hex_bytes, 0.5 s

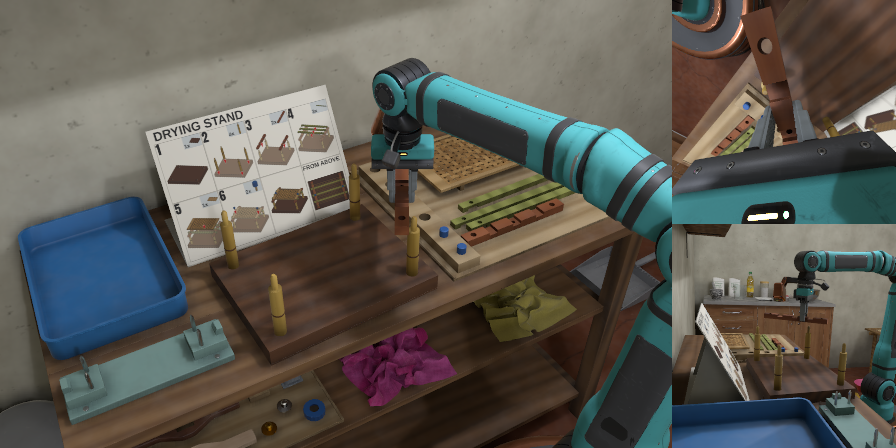R 95 756 1048, 1 100 0, -100 1 8, 25. Base. Camera 975, -2 62 79, 100 4 0

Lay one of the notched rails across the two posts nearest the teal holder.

A8ED537968017FD535FFF800800800
